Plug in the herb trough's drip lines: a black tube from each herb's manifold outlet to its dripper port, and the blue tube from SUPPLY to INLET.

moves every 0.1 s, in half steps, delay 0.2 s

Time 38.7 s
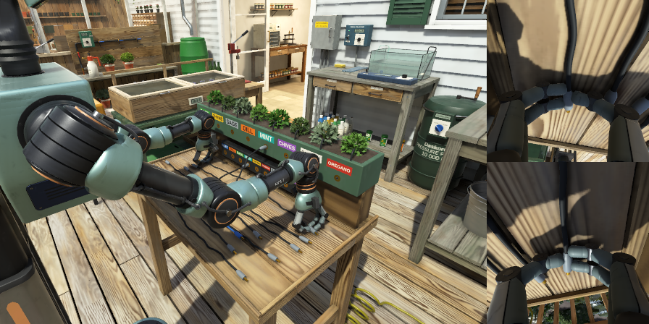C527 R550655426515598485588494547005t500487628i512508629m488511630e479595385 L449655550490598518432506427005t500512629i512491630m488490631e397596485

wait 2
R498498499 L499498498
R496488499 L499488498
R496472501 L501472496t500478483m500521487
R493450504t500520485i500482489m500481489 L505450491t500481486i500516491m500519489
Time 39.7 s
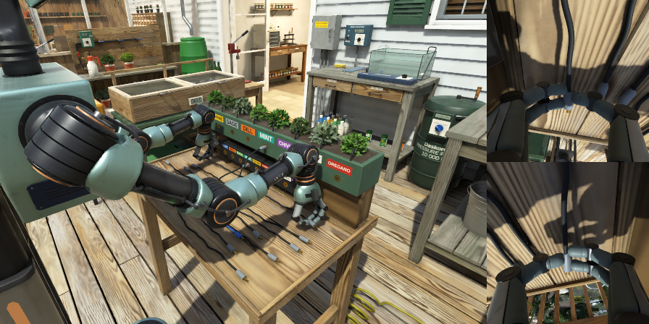C527 R548647428515598485588494547005t500487629i512508630m488511631e478595386 L450647549490598518432506427005t500512629i512491630m488490631e397596484

hold
hold
hold
hold
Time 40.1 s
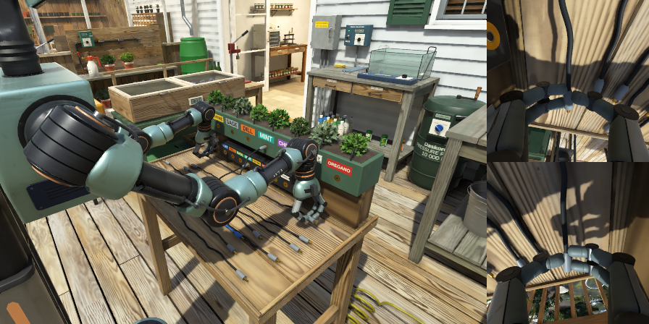C527 R548645428515598485588494547005t500487629i512508630m488511631e478595386 L451645548490598518432506427005t500512630i512491631m488490631e398596484

hold
R498498499
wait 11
R485494487 L485494487
R468492474 L468490474
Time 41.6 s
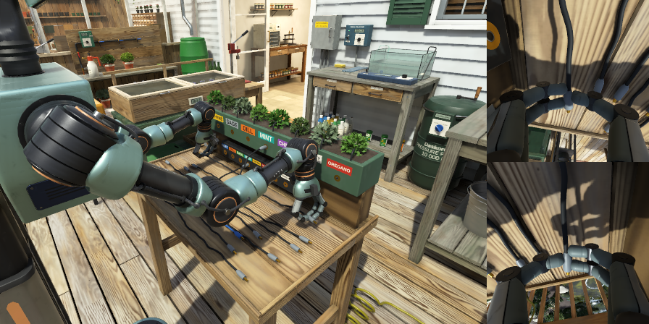C527 R548645428515598485588494547005t500487629i512508630m488511631e478595386 L451645548490598518432506427005t500512630i512491631m488490631e398596484

R445488454 L444486456
R428482441 L427484443
R414482432503500497500t500519487i500484490m500483490 L414482432502500499500t500481486i500516490m500518489
R412482430506498493500t500521485i500482488m500481488 L411482429506502495500t500479484i500517489m500520488
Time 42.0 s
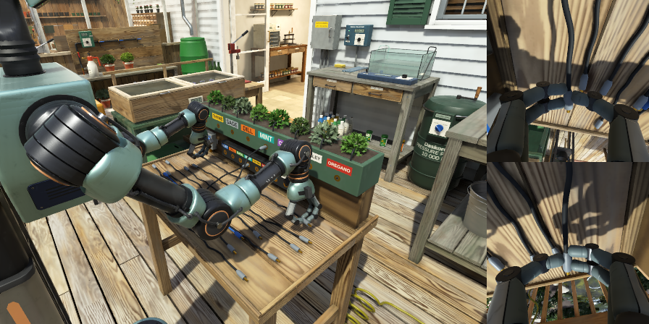C527 R539643420515598485588494547005t500487629i512508630m488511631e469605380 L441643541490598518432507427005t500512630i512491631m488490631e388605479

R411482429508498488500t500523483i500480487m500480487 L411482429509502490500t500477482i500519487m500522486
R412480430508496486500t500523482i500479486m500479486 L411482427510504486500t500476481i500520486m500522485
R412482432508498486500 L414480432510504486500
R414482430506498487500 L414480432508502488500
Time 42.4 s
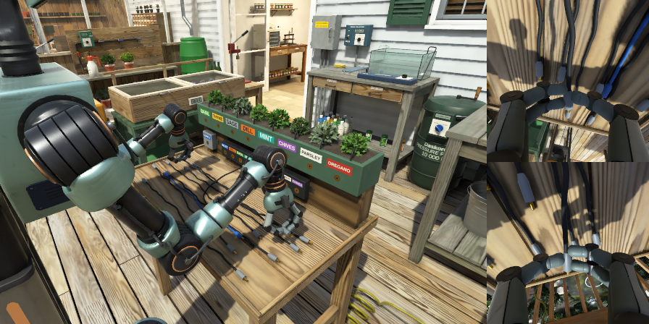C527 R523640408521597490587486548005t500487629i512508631m488511631e456615370 L426640528496597523432514428005t500512630i512492630m488490631e373614472

R423478437503498489500 L422478439505502491500
R433470446503498490500 L434470447502502492500
R462454472508498488500 L469452472505502489500
R496436501511496484500t500522483i500481487m500480487 L505434497511504484500
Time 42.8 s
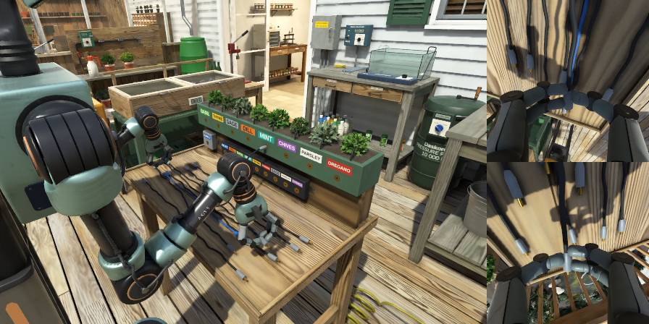C527 R506636395531595495584476549005t500487629i512508631m488511631e436621358 L409636515504596529432524431004t500512630i512492630m488490631e346616466

R525420522516496480500 L532418518516506480500t500477482i500519488m500522486
R538414534521496479500t500519487i500483490m500483490 L546414526519506479500t500480485i500516490m500519488
R541410537521498477500t500518487i500484490 L550410530523506480500t500482487i500514491m500517490
R538412534521498479500 L546414526524504482500i500515491
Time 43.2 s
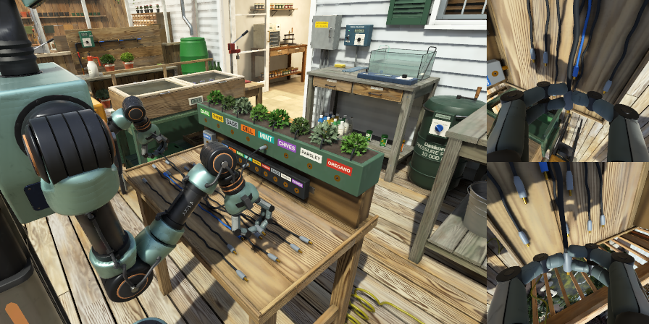C527 R508620397543590507578459547005t500487629i512508631m488511631e433620361 L412620516518591538433540437005t500512630i512492631m488490632e338611475

R528432525515498486500 L535432521519504487500
R520452516511498491500 L525452514514502489500
R510476509506500495500 L512474508
L502490501
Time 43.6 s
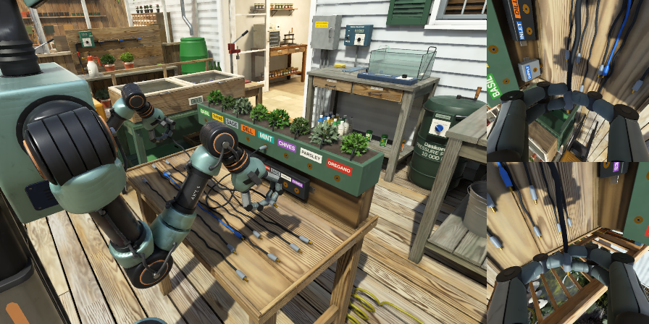C527 R514606403552583517572446543005t500487629i512508631m488510631e441619367 L420606521528583549437554445005t500513630i512492631m488490632e348612478

R498498499501500498500
R499498498
hold
hold
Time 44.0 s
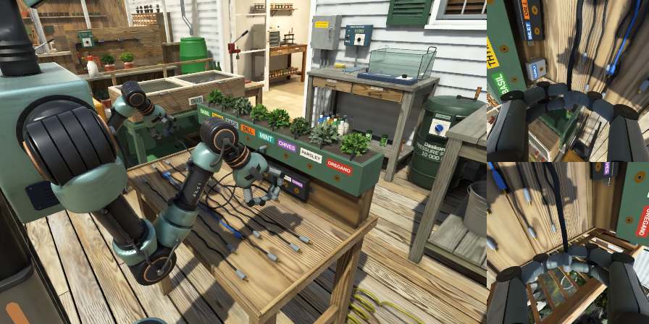C527 R515605404554582518571444542005t500487629i512508631m488510631e441618368 L421605522528582550437555445005t500513630i512491631m488490632e349612478

hold
B501503500
B502514500
B505530500
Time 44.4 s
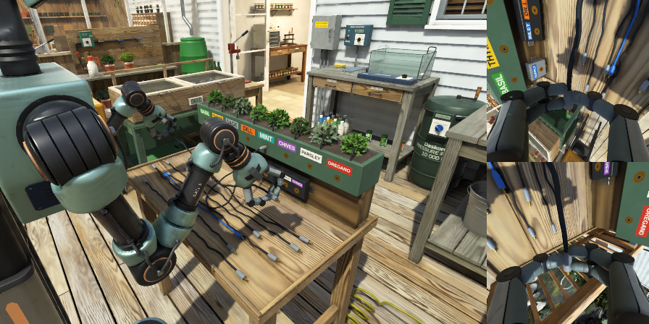C527 R515605404554582518571444542005t500487629i512508631m488510631e441619368 L421605522528582550437555445005t500513630i512491631m488490632e349612478

B507543500
B508547500
B507541500
B505527500
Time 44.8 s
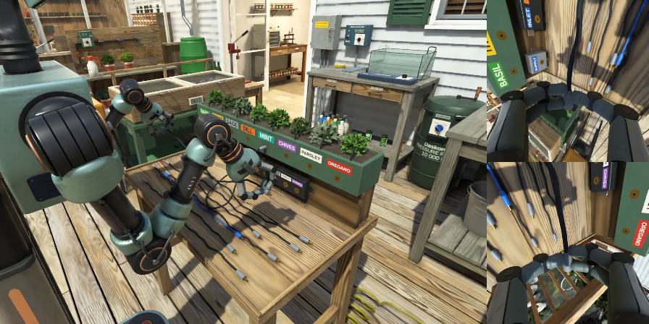C527 R509605414554582518571444542005t500487629i512508631m488510631e436618377 L415605532528582550437555445005t500513630i512491631m488490632e344612487

hold
hold
hold
hold
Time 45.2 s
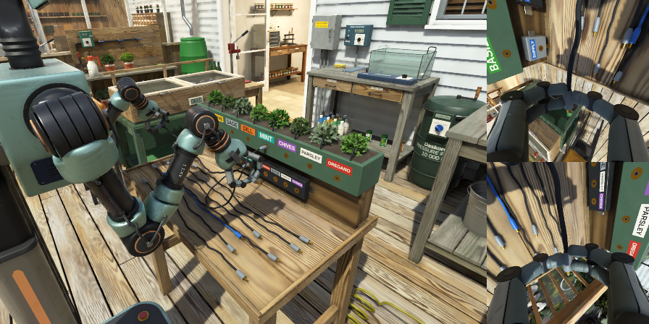C527 R503604424554582518571444542005t500487629i512508631m488510631e431619387 L409605542529582550437555445005t500513630i512491631m488490632e339612497

hold
hold
hold
hold
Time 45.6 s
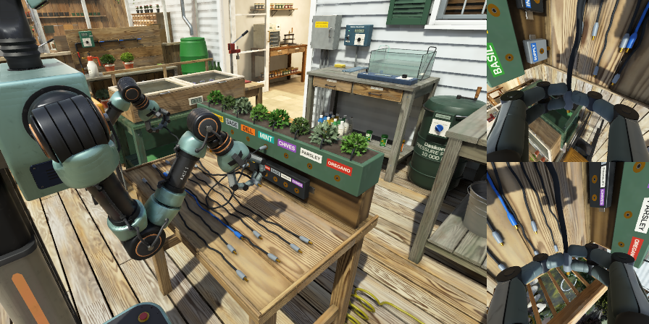C527 R504605423554582518571444542005t500487629i512508631m488510631e431619387 L410605541528582550437555445005t500513630i512491631m488490632e339612497

hold
hold
hold
hold
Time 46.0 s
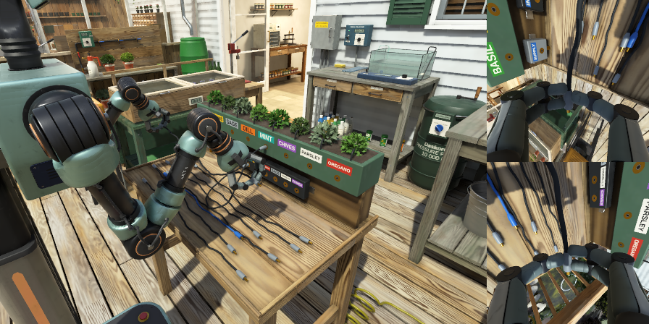C527 R504605423554582518571444542005t500487629i512508631m488510631e431619387 L410605541528582550437555445005t500513630i512491631m488490632e338612497

R501498511502494501500 L511498499499506502500
R505498526504488501500 L527498502501514504500
R510498549506478502500 L547498504502524509500
R511500566506470502500 L561498506501532511500
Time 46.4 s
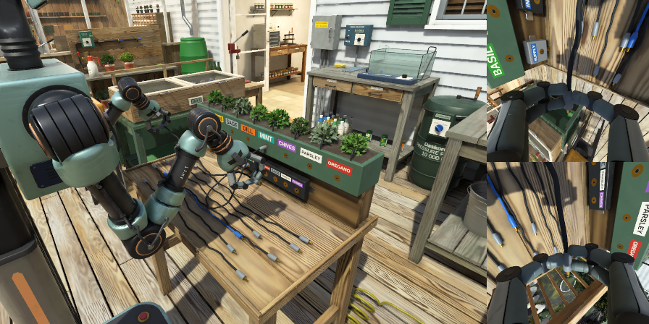C527 R505604426553582521570444544005t500487629i512508631m488510631e432618388 L413605541529582549434554448005t500513630i512491631m488490632e342613496

R509498574508464500500 L564504502500536513500
R502498571508462500500 L559510497500538513500
R495498565508462500500t500519486i500483489m500483489 L553516491501538511500
R489498557508464500500t500521484i500481487m500481487 L545520489503538511500
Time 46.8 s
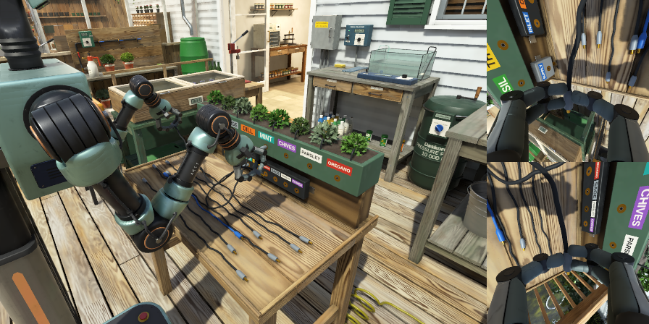C527 R506605439546582534560443555005t500487629i512508631m488510631e435617391 L424606542533585542421549463005t500513630i512491631m488490632e355614493

R486498554508464500500t500519487i500484490m500483490 L544524486502538513500
R485498556507464498500t500518487 L544524486500538513500
R487498557507464498500 L544524486501538511500
R487498557507464498500 L544526486501538511500
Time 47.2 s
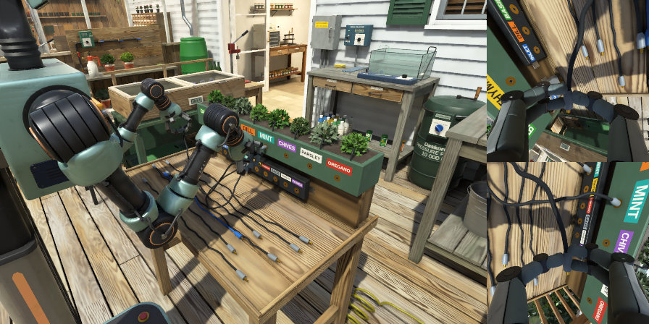C527 R504605451535580549544440566005t500487630i512508631m488510631e438616393 L434611540535587534410541487005t500512630i512491631m488490632e365614488

R485498556507462498500 L544526486500538513500
R487498557507464498500 L544522486502538513500
R487498557507462498500 L544524486502538513500
R487498557505462497500 L546524485500538513500
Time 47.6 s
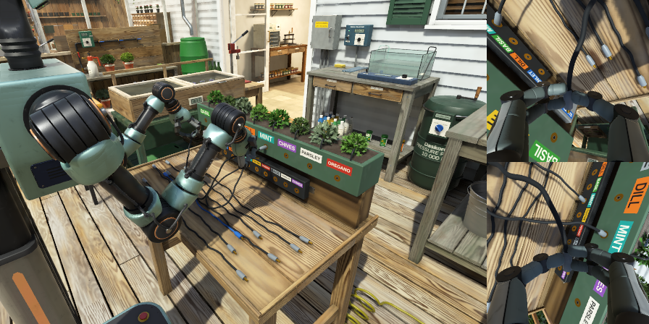C527 R501605465521577561523436573005t500487630i512508631m488510631e440613397 L444617537535591523406532515005t500513630i512491631m488490632e375613484

R487498557505464497500 L546524487500538513500
R487498559505464497500 L546524487501538511500
R485498558506464495500 L544524486501538511500
R485498558504464495500 L544524486500538513500
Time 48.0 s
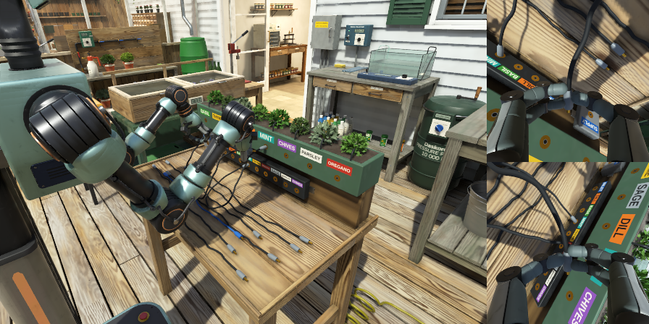C527 R499605476507575566505434575005t500487630i512508631m488510631e443611401 L453622534532593516411524538005t500513630i512492631m488490632e381610483

R487496559504464495500 L544524486500538513500
R487496559502462494500 L546524487500538513500
R487498559502462494500 L546526487502538513500
R487500559502464494500 L544524486503536511500
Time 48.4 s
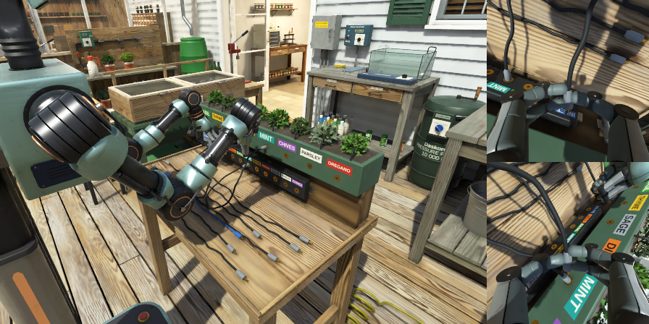C527 R495605490490573567480432571005t500487630i512508631m488510631e448604409 L464628531526596507424516563005t500513630i512492631m488490632e391605483

R487508559500466494500 L539528489502530509500
R487516557498466493500 L533534493500522506500
R489526551497472495500 L525542499501512504500
R492532548497480495500t500519486i500483489m500483489 L520544502
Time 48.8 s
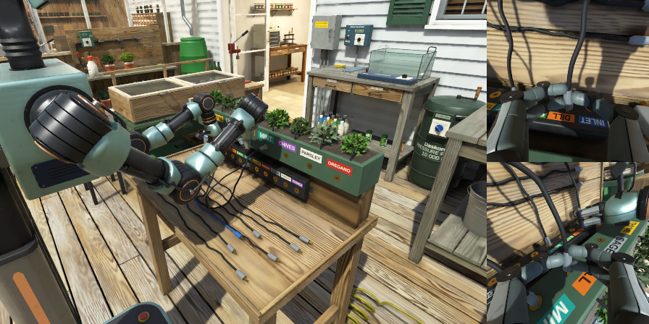C527 R493606501478574564463433565005t500487630i512508631m488510631e451599415 L471634530520598503438510578005t500513630i512492631m488490632e397600483

R496526534499488498500 L511536503500502500500
R498516522t500520485i500482488m500482488 L508524502
R500506508 L502512501
Rt500518487i500484490m500484490 L501502498
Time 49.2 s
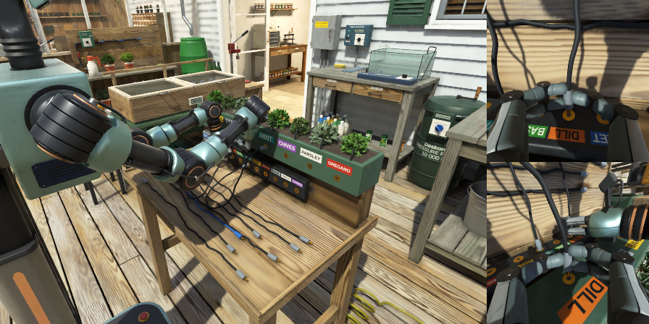C527 R492612510472576559452435560005t500487630i512508631m488510631e455592420 L475642530518598502441509580005t500513630i512491631m488490632e399598485

hold
hold
hold
R499498498
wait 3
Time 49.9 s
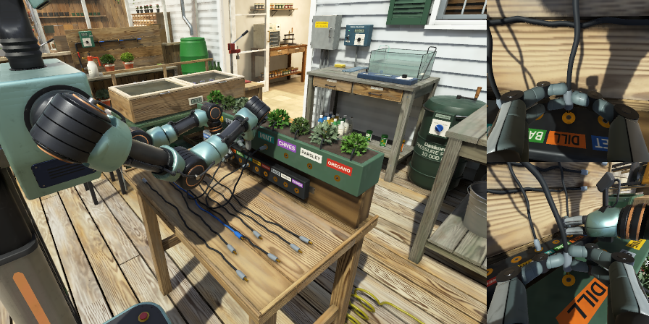C527 R492613511472575559453435560005t500487630i512508631m488510631e455591421 L476643530519598502441510580005t500513630i512492631m488490632e399597485

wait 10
R506496502501498496500 L505496506499498502500
R514496508502496494500 L512496510497498503500
R517496511 L515496513
R514498510 L514498510
R512496508 L514496510
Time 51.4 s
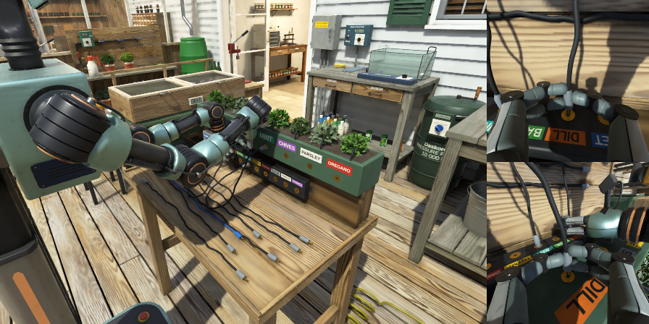C527 R494613512473576559450436559005t500487630i512508631m488510631e457589421 L478643532517599501440510579005t500513630i512492631m488490632e401594488

R510496507 L510496509t500480486i500516490m500518489
R510498507t500521485i500482488m500482488 L510496509t500478484i500518488m500520487
Rt500523483i500480487m500480487 Lt500476481i500519486m500522485
Rt500524481i500479485m500479485 Lt500476480i500520486
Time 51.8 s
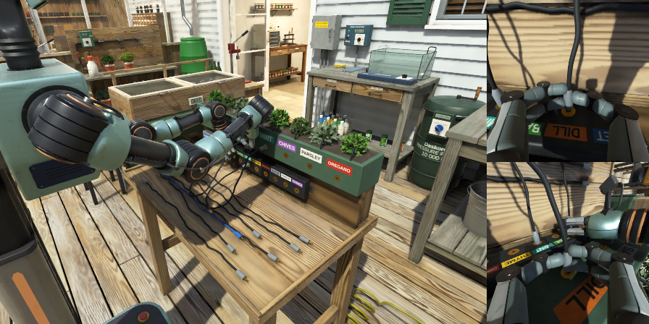C527 R495613513472576559450436559005t500487630i512508631m488510631e459586422 L479643533517599501440510579005t500512630i512492631m488490632e403591490

Lm500523484
Rm500478485
R507498504 L507498506
R512498508 L512496510
R521498513 L518496516
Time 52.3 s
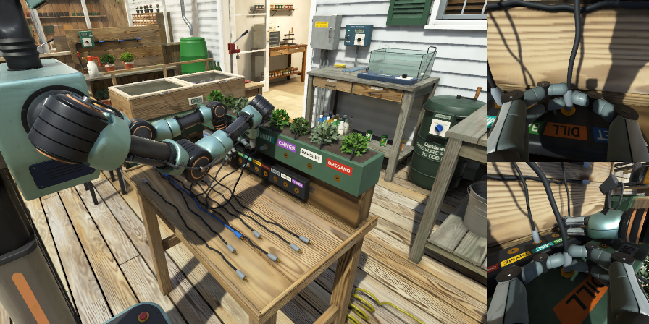C527 R496613513472576559450436559004t500487630i512508631m488510631e459586422 L479643533517599500440510579004t500512630i512492631m488490632e403591490

R528498517 L525496520
R532498520 L529496523
L523496520502500499500
R519498512 L515496513
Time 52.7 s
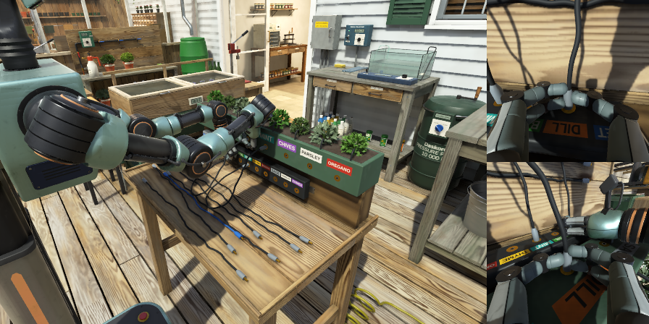C527 R497612514471576558450436559004t500487630i512508631m488510631e462582423 L481643534516599500440510579004t500512630i512492631m488490631e405586492

R509498505 L505498506
R499498496 L497498497
R497498495 L495498496
R497498495
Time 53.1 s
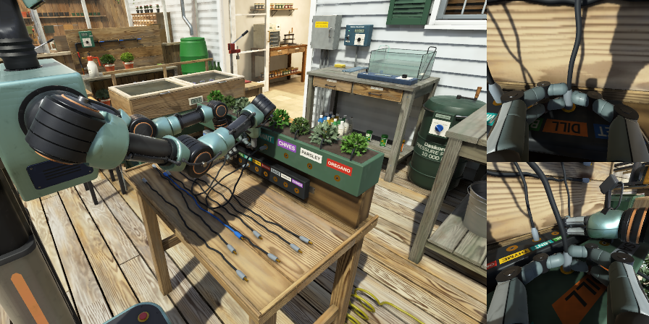C527 R497612514472576559450436558004t500487630i512508631m488510632e461585423 L480643534517598501440510580004t500512630i512492631m488490632e404589491

hold
hold
hold
Rt500518487i500486490m500485489 Lt500482486i500513490m500516489
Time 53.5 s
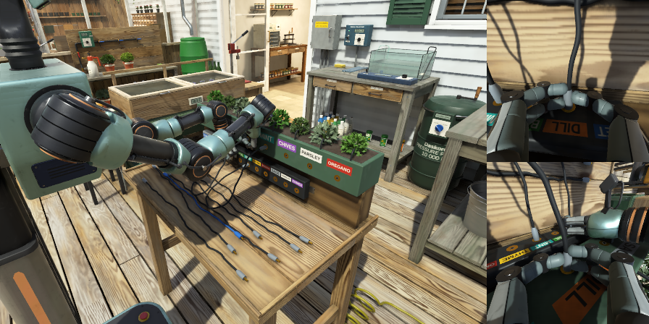C527 R497612514473576559450436559004t500487630i512508631m488510632e460586422 L480643534517598501440510580004t500512630i512492631m488490632e403591490

Rt500504497i500501497m500499496 Lt500497496i500499497m500502496
Rt500493501i500511500m500509499 Lt500508501i500489500m500491499
Rt500491501i500513499m500510499 Lt500509500i500488500m500490499
Rt500490501i500512500m500510500 Lt500510501i500489501m500490500
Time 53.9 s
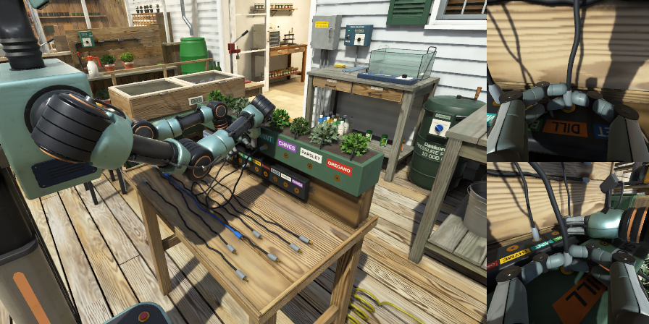C527 R497613514473576559450436559006t500487629i512510631m488511631e460586422 L480643534517598501440509580006t500513629i512490630m488489631e403591490

Rt500495499i500506500m500505500 Lt500505500i500495500m500495500
Rt500499499i500501500m500501500 Lt500501500i500499500m500499500
hold
hold
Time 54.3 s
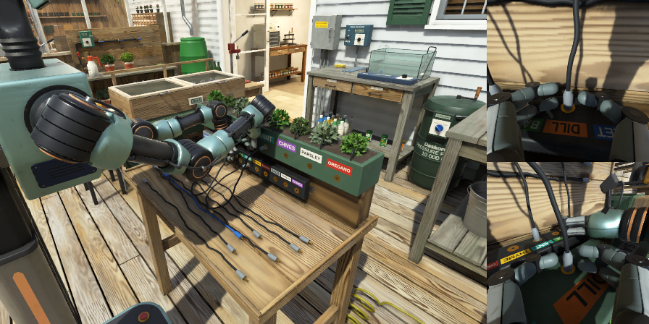C527 R497613514473576559450436559025t500478629i512521630m488521630e460586422 L480643534517598501440509580026t500522630i512479630m488479630e403591490

L497496497
R500490492 L497486497
R505478483 L493474496
R512458466 L480456490
R516446453500504500500 L466444481
R512454441494514500500 L464430481
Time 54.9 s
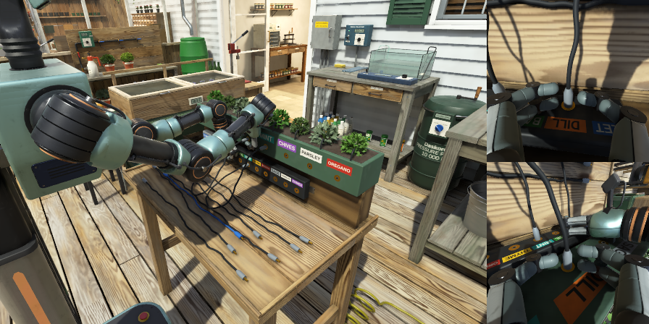C527 R497611513473576559450436559024t500479629i512520630m488520630e460586422 L480641534517598501440509580025t500521630i512480630m488480630e403591490

R505474435489526501500 L473422486
R501492434485534502500 L486414492
R499506435485536502500 L495408496500500500500
R499512435484536504500 L498408499505498491500
